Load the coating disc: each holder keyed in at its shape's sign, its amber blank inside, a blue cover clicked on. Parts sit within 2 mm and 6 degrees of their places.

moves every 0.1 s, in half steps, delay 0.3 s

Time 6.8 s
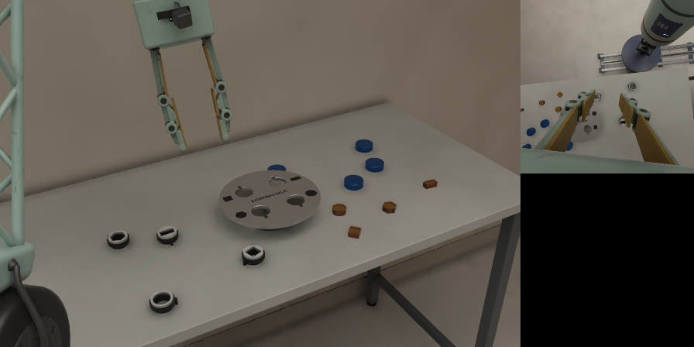C530 R472612480504599485400503492063e448448408

R466544470505584542500
R466544472501584538500
R468544472498582534500
R468542472494578530500
R470548472490576527500
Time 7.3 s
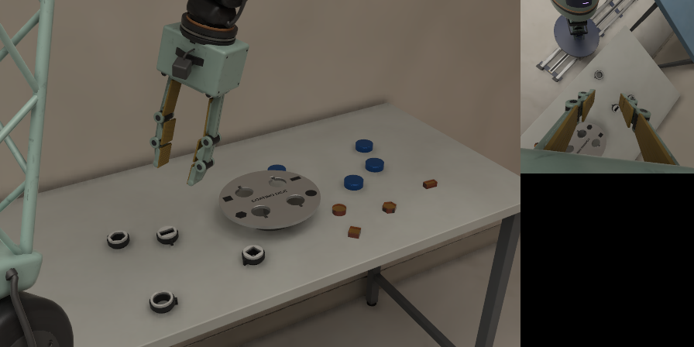C530 R462624474465593505426469560063e462449406

R470558472484574523500
R470568470479572522500
R472586472475566518500
R476604474469558514500
R480616479469546512500
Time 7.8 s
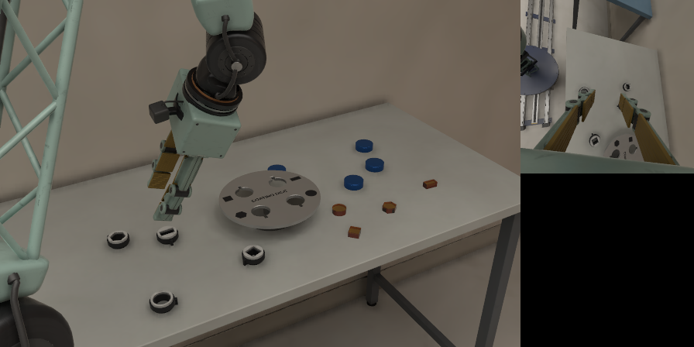C530 R454637467454586524489468594063e472454411

R485614485473532510500
R491606487476518506500
R494592494480510503500
R496572498486504503500
R500548498492502501500
